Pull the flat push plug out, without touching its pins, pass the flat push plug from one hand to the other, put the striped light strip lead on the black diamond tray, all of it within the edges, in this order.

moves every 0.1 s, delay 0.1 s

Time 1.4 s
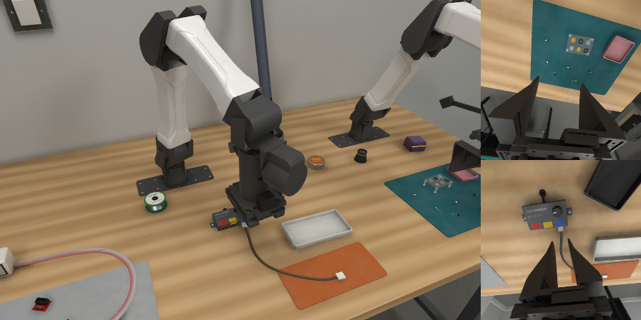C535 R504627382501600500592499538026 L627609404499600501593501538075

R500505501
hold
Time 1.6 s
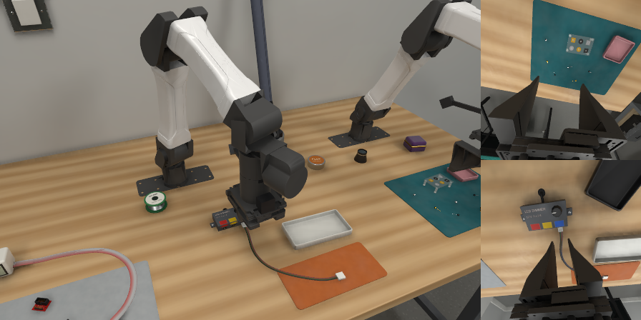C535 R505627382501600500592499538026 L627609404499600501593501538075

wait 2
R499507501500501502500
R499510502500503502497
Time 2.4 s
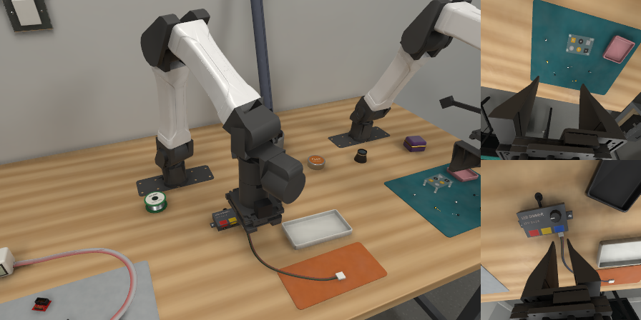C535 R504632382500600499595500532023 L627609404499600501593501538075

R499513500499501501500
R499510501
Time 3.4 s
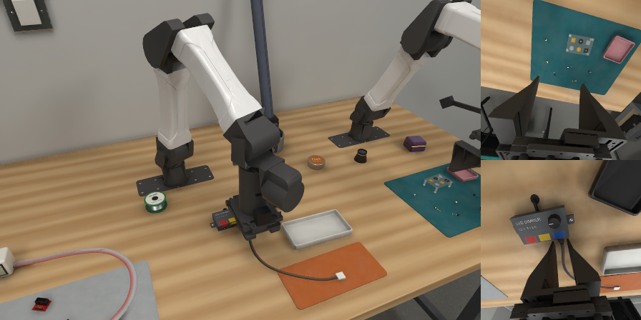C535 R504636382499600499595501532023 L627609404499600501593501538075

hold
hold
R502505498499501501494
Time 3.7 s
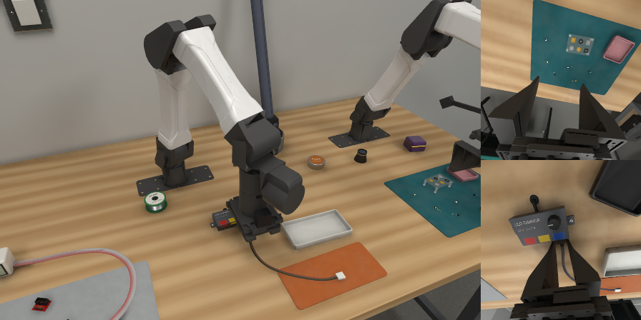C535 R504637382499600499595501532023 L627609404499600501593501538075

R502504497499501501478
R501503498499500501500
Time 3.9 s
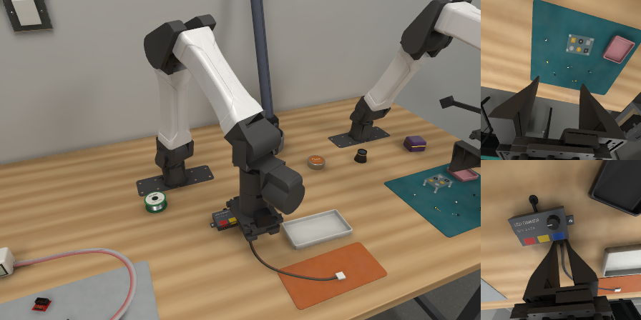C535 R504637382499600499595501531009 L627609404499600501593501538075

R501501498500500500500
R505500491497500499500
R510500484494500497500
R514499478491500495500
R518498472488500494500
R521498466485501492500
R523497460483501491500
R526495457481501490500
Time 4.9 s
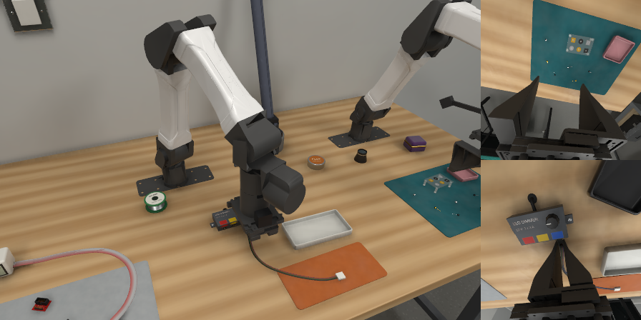C535 R505636380501600495595501531009 L627609404499600501593501538075

R527492454480501489500
R514494473
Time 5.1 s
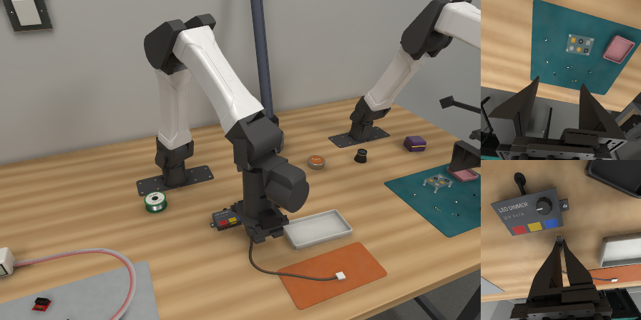C535 R510635373507599485595498530009 L627609404499600501593501538075

hold
hold
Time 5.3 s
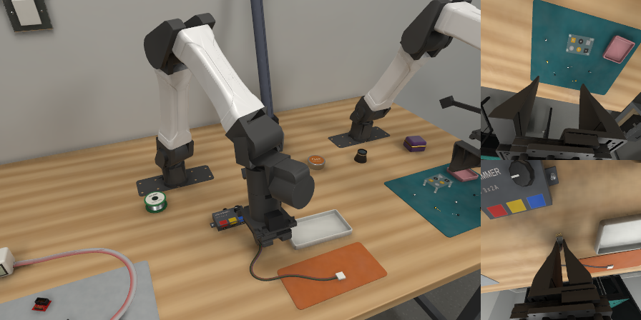C535 R512635370509598481595497530009 L627609404499600501593501538075

hold
R502494492497501498500 L497498500499500500500
R502491492 L493496501498500501496
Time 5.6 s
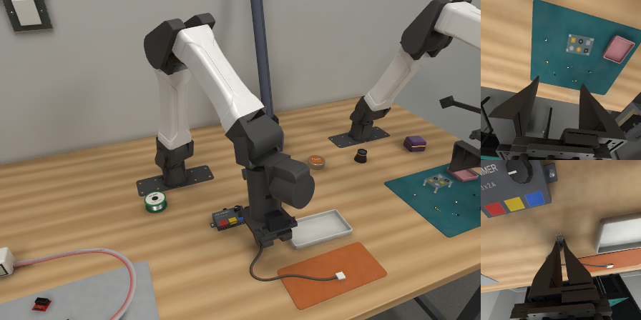C535 R512635370509598481595497530009 L627609404499600501593501537075

R504482492498502495500 L482489501495501502500
R505472493499502493500 L469481500491501504494
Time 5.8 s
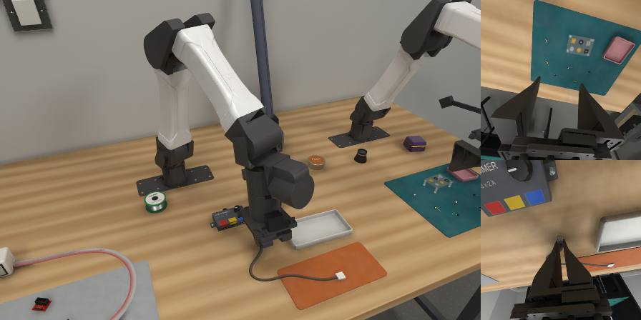C535 R512634369510598481596495529009 L625609404497600500593502537071

R506462494500503489500 L456471498486502505500
R507457496502504487500 L450465497484502506495
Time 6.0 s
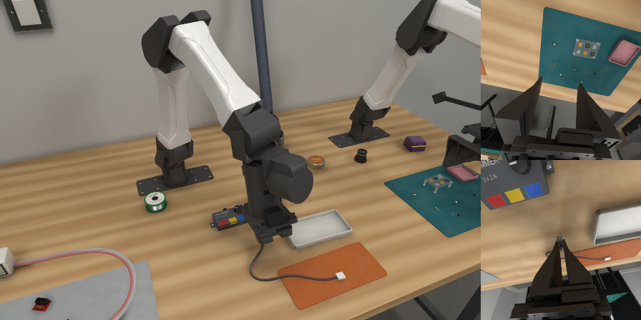C535 R513626368517597481595488527009 L615603403494599490593510535060

R509454498503505485500 L447463498483502507500
R511453499504505484500 L447465499484502507495
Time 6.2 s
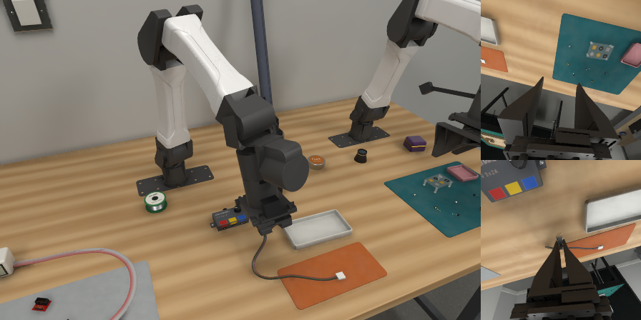C535 R514621368523596483595481525009 L608597402491598482593515533060

R510451499504506483500 L447466500484502507500
R509449499505506483500 L447466499484502507495
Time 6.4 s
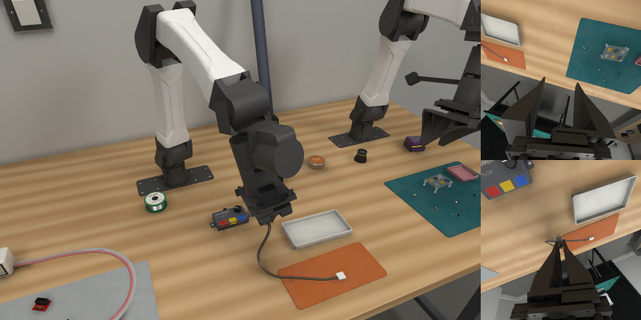C535 R516613368532594485593472521009 L599591402486595473593522530055

R508448499505506483500 L446465499483502508500
R508449499504506483500 L446465500484502508494
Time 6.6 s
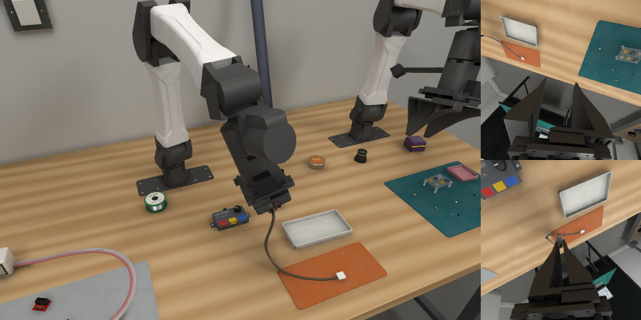C535 R518605368541590487591462517009 L589585401482591463592528526050

R507450499504506483500 L446465501484502508500
R508450500504505483500 L446464502484503507495
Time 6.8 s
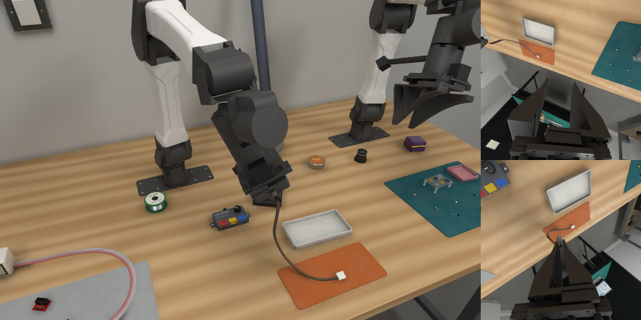C535 R519597367549586488587452512009 L579579401477586455591535521044

R508452501504505483500 L449464502484503507500
R508454503504505483500 L451465502484502507495
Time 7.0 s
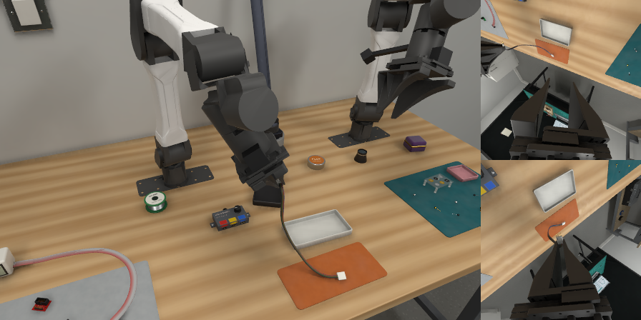C535 R521589367557581489582444508009 L569573401473581447590540515039

R507455506505505484500 L450462500483501507500
R505456509504505485500 L448459499482502508495
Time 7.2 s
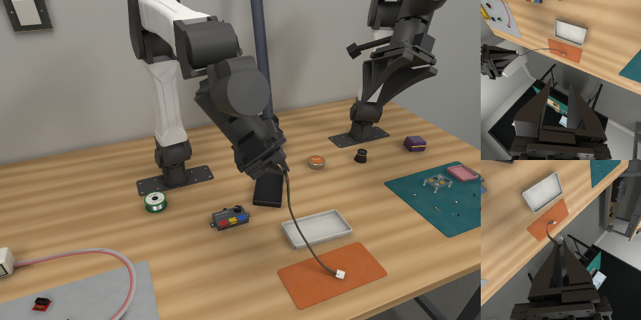C535 R523580368566575490575434503009 L558566401469573439588546509029

R502459514503504487500 L447457498482502508500
R499463519503504489500 L448457498482502508495
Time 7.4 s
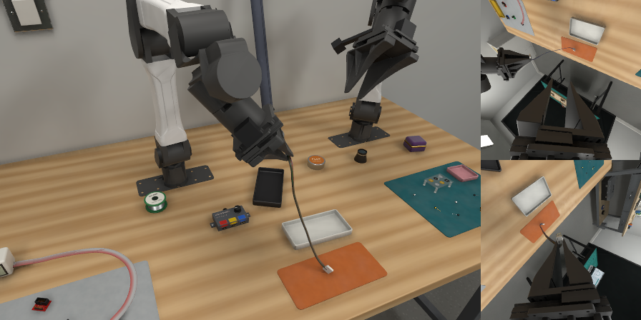C535 R523575370570571490571430500009 L551561401465567434587549504029

R498465523502503490500 L449459497482502508500
R497467526502503490500 L452464495483502508500
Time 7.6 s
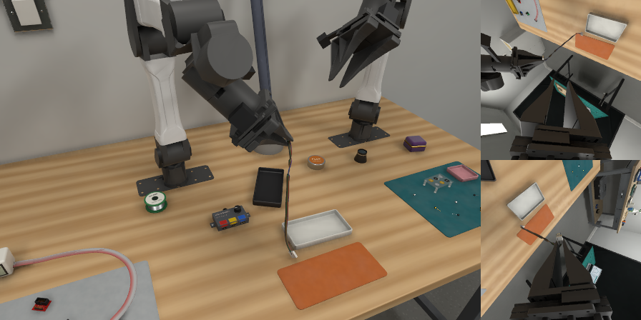C535 R523570373573567490567426498009 L542554401462558428585553497024

R496469527502502491500 L459475491487501506500
R494474527503502492500 L466487489491501505500
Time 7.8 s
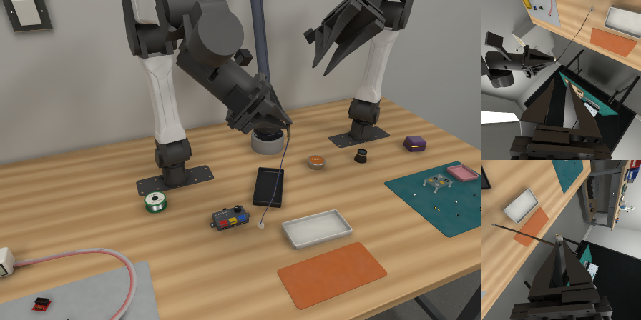C535 R522562379578562488562422496009 L533549399458548423582556491024

R495481524504502494500 L475497487
R497486521504501495500 L482502487497500502497
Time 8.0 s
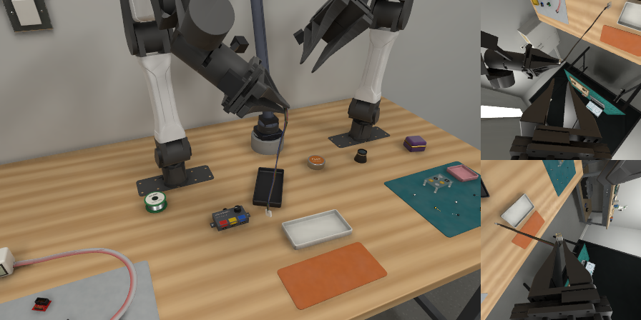C535 R521560382579560488560420495009 L529549397457546422582557489024

R498490514503501497500 L488504489499499501497
R499494510 L491502492
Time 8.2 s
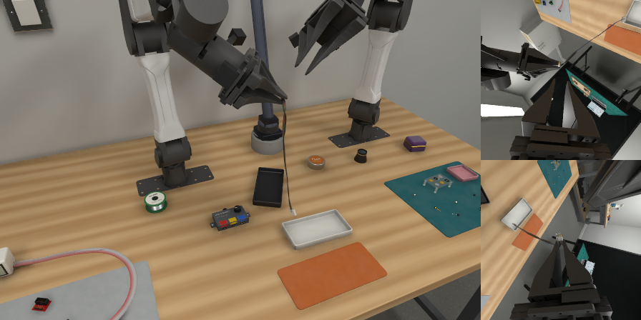C535 R521558384580558488558419494009 L527550396457545422582557488021

R500497507502500498500
R500498506 L496499497
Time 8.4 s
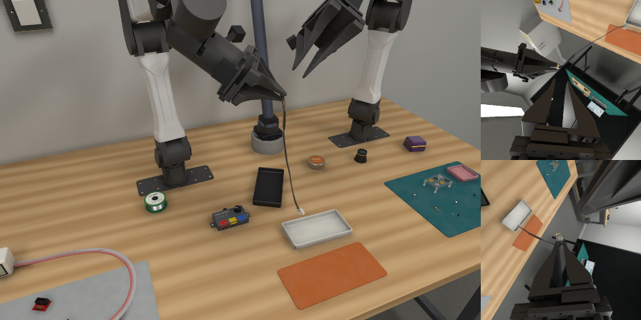C535 R521557384581558488558419493009 L527550395458546422582557489021

hold
hold
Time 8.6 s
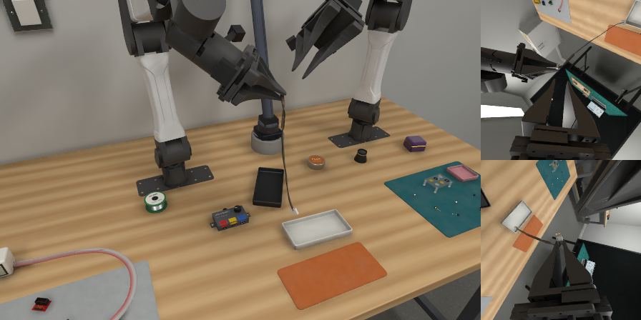C535 R521557385581558488557418492009 L527550395458546422582557489021

R501498504501499499500
hold
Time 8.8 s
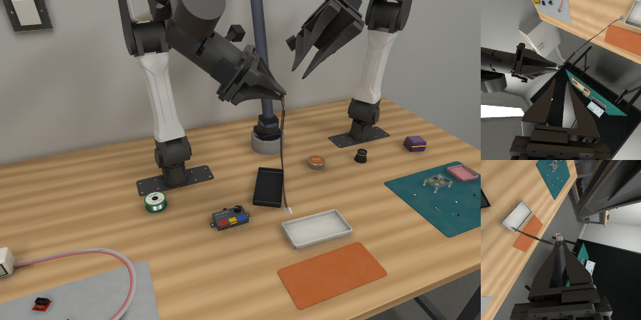C535 R521557385581558488557418492009 L527550395458546422582557489021

hold
hold
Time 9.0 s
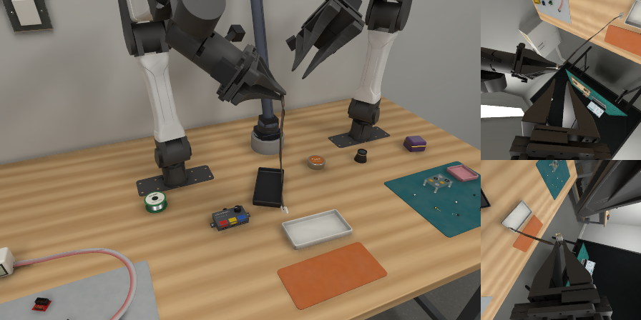C535 R521557385581558488557418492009 L527550395458546422582557489021

hold
hold
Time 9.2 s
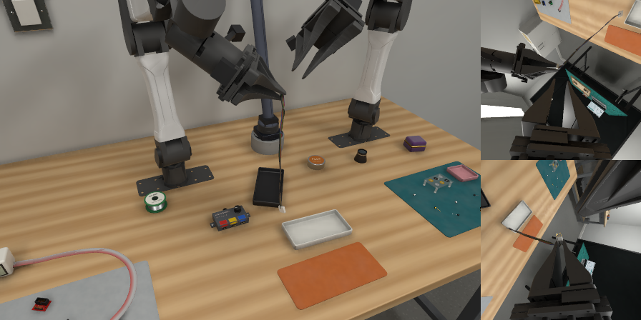C535 R521557385581558488557418492009 L527550395458546422582557489021

hold
hold
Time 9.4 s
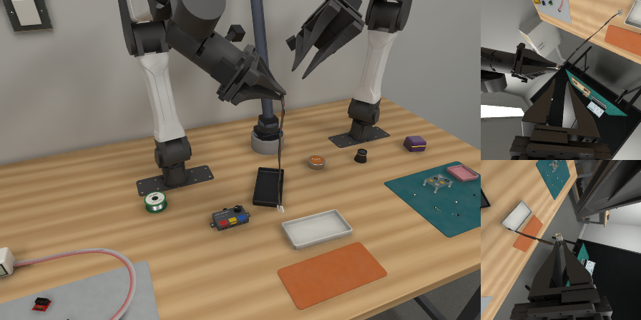C535 R521557385581558488557418492009 L527550395458546422582557489021

hold
hold
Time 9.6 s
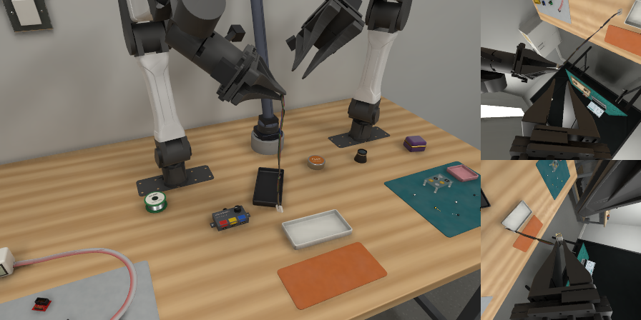C535 R521557385581558488557418492009 L527550395458546422582557489021

hold
hold
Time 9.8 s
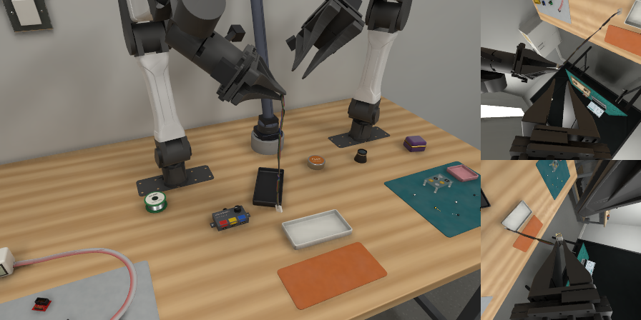C535 R521557385581558488557418492009 L527550395458546422582557489021

hold
L495497497498499502500
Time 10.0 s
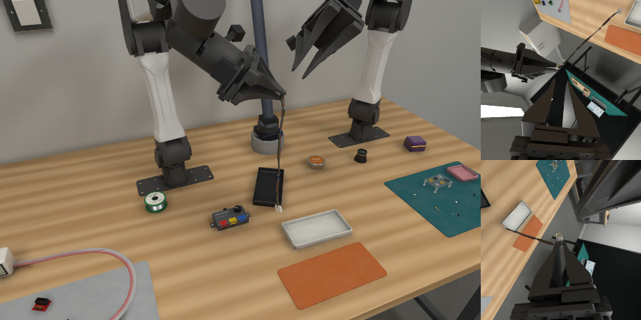C535 R521557385581558488557418492009 L527550395458546422582557489021

L492497495496499503500
L488501491495498504500
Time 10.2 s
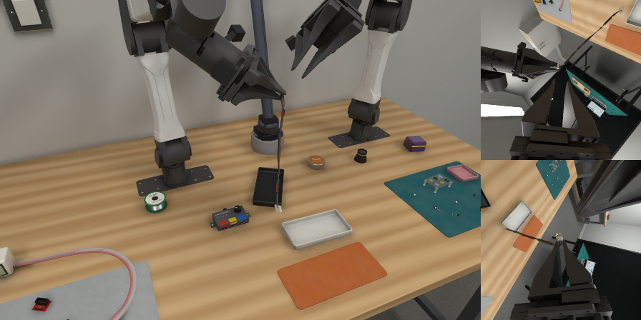C535 R521557385581558488557418492009 L526549394457543421581558488021

L486508489496497504497
L487511487497497503497
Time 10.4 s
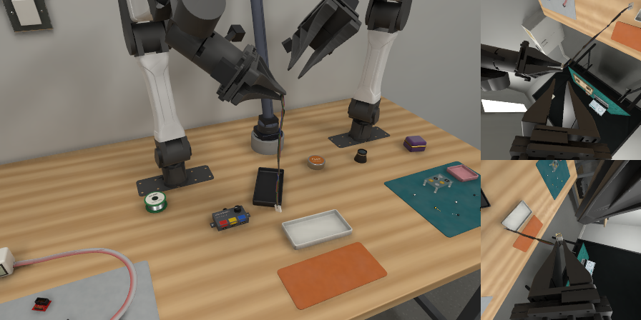C535 R521557385581558488557418492009 L524550392458540419580559487018

L488510486498498503500
L492507487498498502500
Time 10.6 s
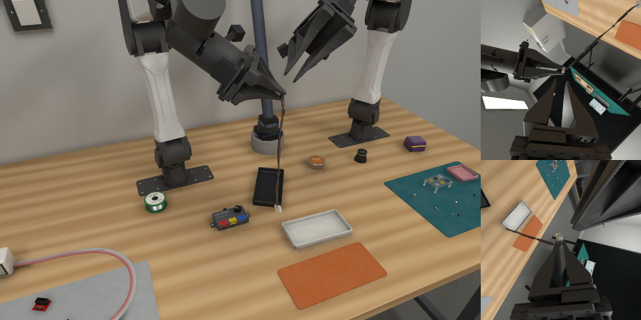C535 R521557385581558488557418492009 L522551390458537417579560487018

L496504489499499501500
L498503493
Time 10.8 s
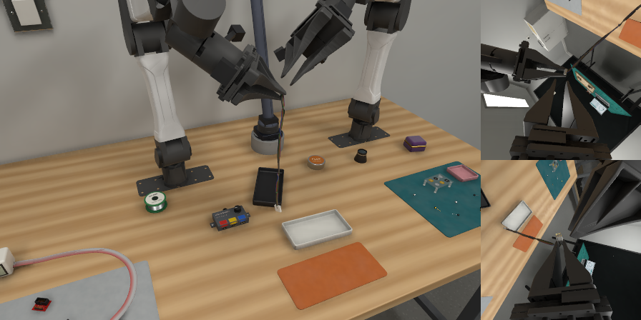C535 R521557385581558488557418492009 L521551388458536417578561487018

L498503495
hold
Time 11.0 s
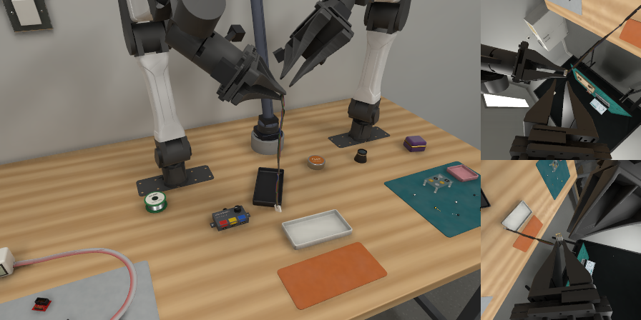C535 R521557385581558488557418492009 L521552388458537417579560487018

hold
L499502496499500499500
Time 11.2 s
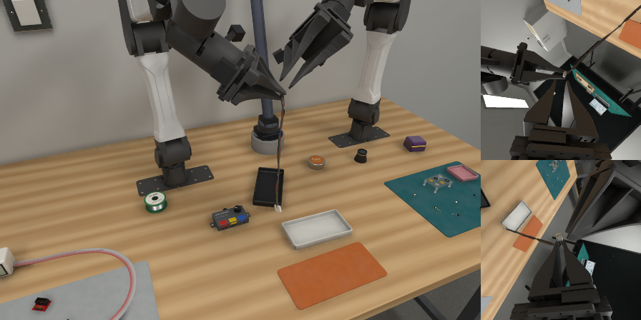C535 R521557385581558488557418492009 L521552388458537417579560487018

L498505495500500498500
L498508494500500498500
L498508493500500498500
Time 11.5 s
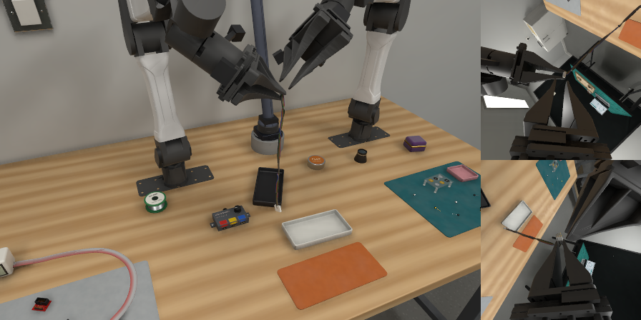C535 R521557385581558488557418492009 L521553388458537417579560487018

L497507495500501498500
L498508496
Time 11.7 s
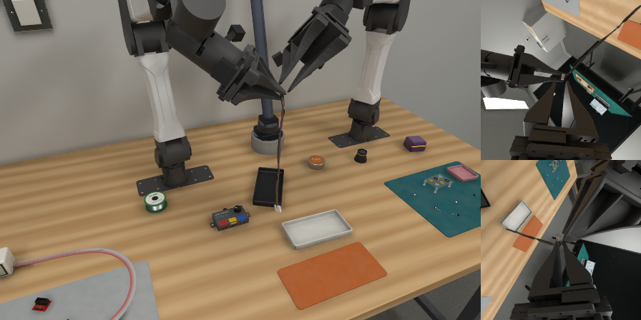C535 R521557385581558488557418492009 L520554387458538417580559487018

L498506496500500498500
hold
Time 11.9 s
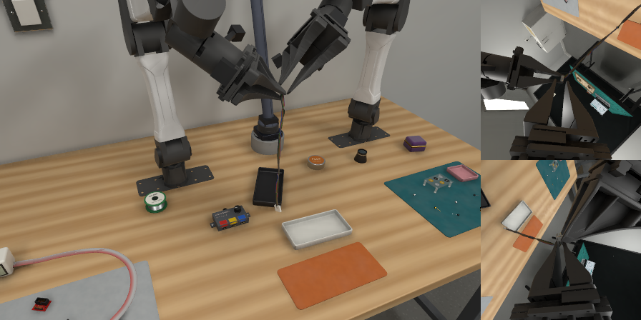C535 R521557385581558488557418492009 L520554387458538418580559486018

hold
hold
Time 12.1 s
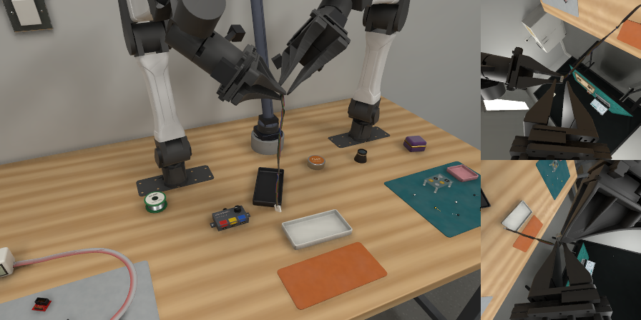C535 R521557385581558488557418492009 L520555387458538418580558487018

L499504496500500499496
L499505496500500499488
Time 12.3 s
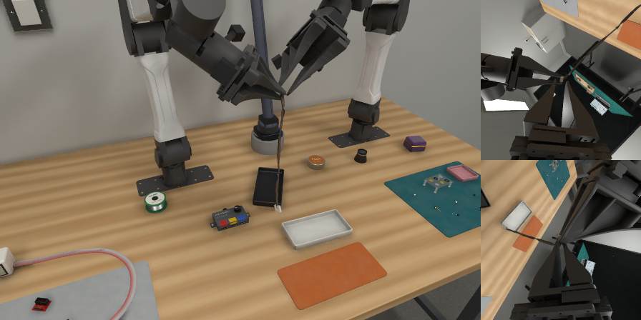C535 R521557385581558488557418492009 L520555387458538418580558487015

hold
L499505496500500499497
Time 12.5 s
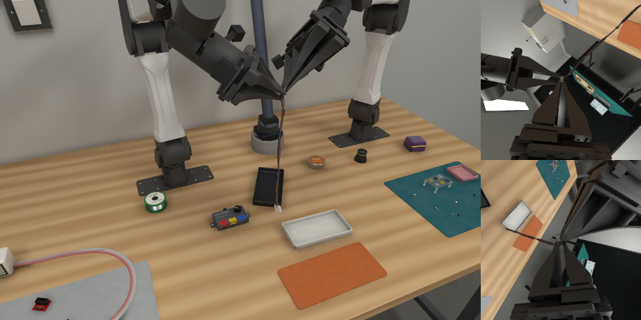C535 R521557385581558488557418492009 L520555387458538418580558487004

hold
hold
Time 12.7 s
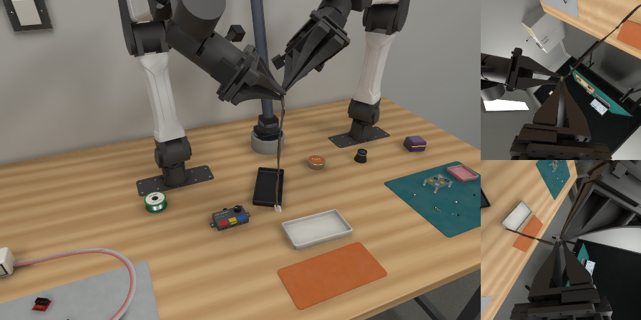C535 R521557385581558488557418492009 L520555387458538418580558487003

R500498504501499499510 L499504496500500499508
R500498504501499499508
